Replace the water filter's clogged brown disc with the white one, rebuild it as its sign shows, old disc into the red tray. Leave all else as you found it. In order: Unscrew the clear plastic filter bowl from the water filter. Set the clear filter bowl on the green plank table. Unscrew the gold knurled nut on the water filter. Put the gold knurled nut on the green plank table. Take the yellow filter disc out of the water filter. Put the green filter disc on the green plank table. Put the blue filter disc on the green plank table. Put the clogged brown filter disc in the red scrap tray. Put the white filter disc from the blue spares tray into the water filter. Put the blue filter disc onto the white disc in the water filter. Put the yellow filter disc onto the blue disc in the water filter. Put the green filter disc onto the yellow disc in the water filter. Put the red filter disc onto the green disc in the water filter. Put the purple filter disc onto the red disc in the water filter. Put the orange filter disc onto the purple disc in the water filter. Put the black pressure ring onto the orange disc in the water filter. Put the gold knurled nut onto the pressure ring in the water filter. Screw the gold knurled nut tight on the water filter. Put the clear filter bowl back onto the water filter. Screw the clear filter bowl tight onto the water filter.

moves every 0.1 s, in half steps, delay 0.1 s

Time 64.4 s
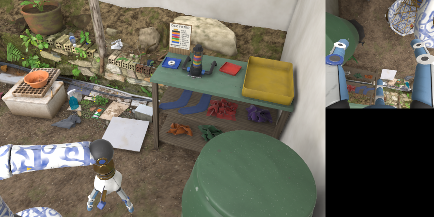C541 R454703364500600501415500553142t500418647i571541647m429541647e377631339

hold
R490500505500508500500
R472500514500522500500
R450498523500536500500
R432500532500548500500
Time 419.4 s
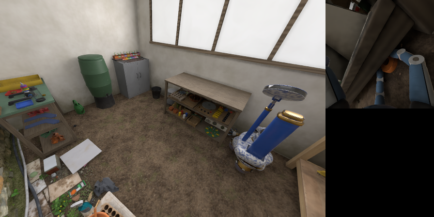C537 R831887605427521565516598486105t500388626i530517646m470519647e884796541

R525500478
R525500476
R525500476
R525500476
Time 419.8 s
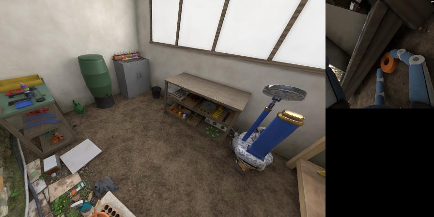C537 R836887600427521565516598486106t500388626i530517646m470519647e888795538

R527500476e512496495
R525500478
R515500487
hold
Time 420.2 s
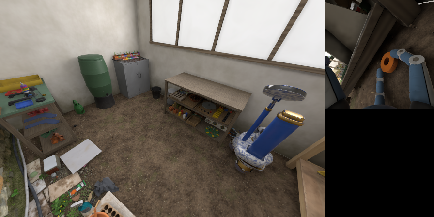C537 R842887595427521565516598486106t500388626i530517646m470519647e890795537

hold
hold
R511498489
R521498479
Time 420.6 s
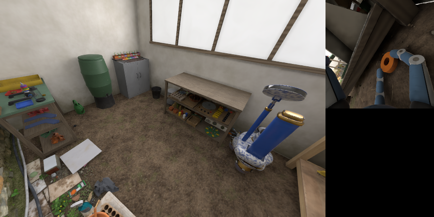C537 R843887594427521565516598486106t500388626i530517646m470519647e891794536

R524500474
R526502472
R524500472
R524500472
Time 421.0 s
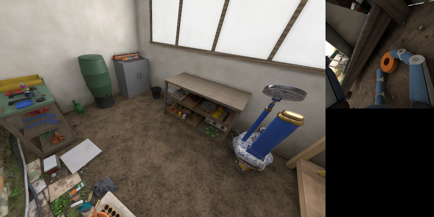C537 R848887588427521565516598487106t500388626i530518646m470519647e894794533

R526500472
R526500472
R526500472
R523500475
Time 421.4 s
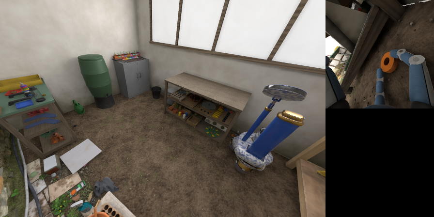C537 R854887582427521565516598487106t500388626i530517646m470519647e898793530

R515500485
hold
hold
hold
Rt500534520i501500500m500499500
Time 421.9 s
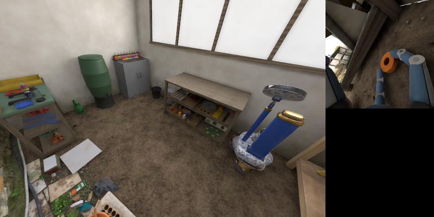C537 R856887581427521565516598487106t500388626i530517646m470519647e899793529

R500500500498500502500t500541521
Rt500537516
Rt500523504
Rt500516500
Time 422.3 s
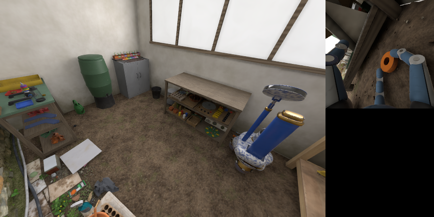C537 R856887580427520565515598486080t500427646i531517646m469518647e899794529

R500496500t500517500
R500482500t500517500
R500468500498500498500t500513500i509506500m490506500
R502462498491498489500t500508500e516432527
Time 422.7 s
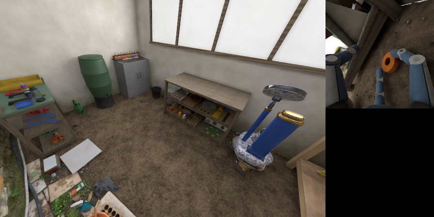C537 R856885581427521565515598486066t500447647i531517646m469518647e901789530

R506464496483498479500e514408537
R508470494478496475500i504503500
R506476492476496473500
R506480494476496473500
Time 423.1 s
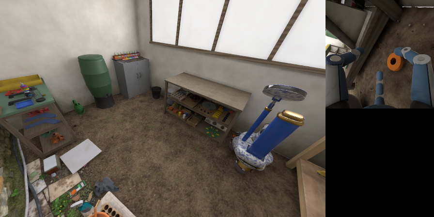C537 R857878579431540560530592473077t500453646i540523646m460523647e902769538

R506482496476496471500
R502484498476494471500
R498486500476494471500
R496488504476494471500
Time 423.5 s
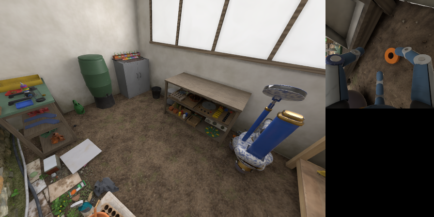C537 R858875578440564548549577460078t500453646i540523646m460523647e897752545

R496490506478494471500e442438542
R494492508478492471500e436444540
R492494508478492469500
R492496508478492469500
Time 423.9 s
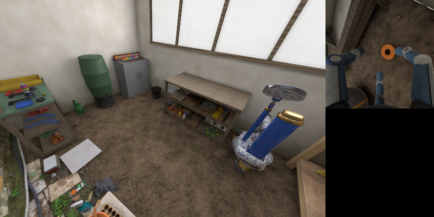C537 R857874578454582533566557451078t500453646i540523646m460523647e884740553

R491496511478492469500
R489498511478490469500
R489498511480490469500
R489500511480490467500
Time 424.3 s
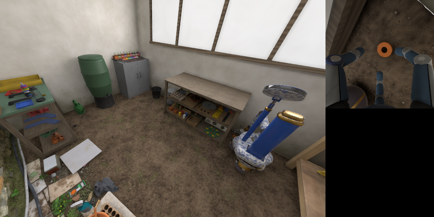C537 R856874579473595516580532449078t500453646i540523646m460523647e869733559

R487500513482492467500
R487502513482492469500
R489500511484492473500
R492498506491494483500
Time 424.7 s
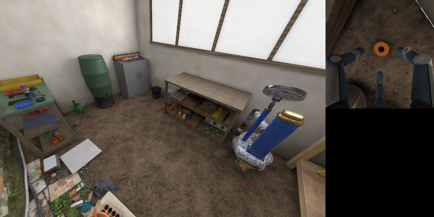C537 R854874582494600502588506452078t500453646i540523646m460523647e838734564

hold
hold
hold
hold
hold
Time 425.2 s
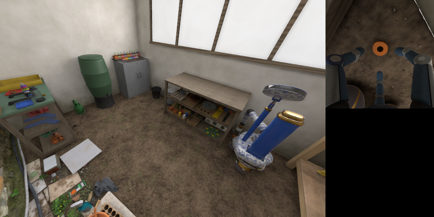C537 R854874582499600500589501454078t500453646i540523646m460523647e834735564

hold
R500500498
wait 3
R500522500
R500546500500500498500
R500558498
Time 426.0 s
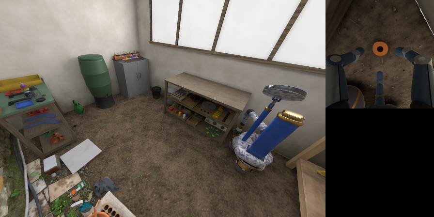C537 R854878582500600500589500454078t500453646i540523646m460523647e834739565

R500556498
R500546498
R500534500
R500526502
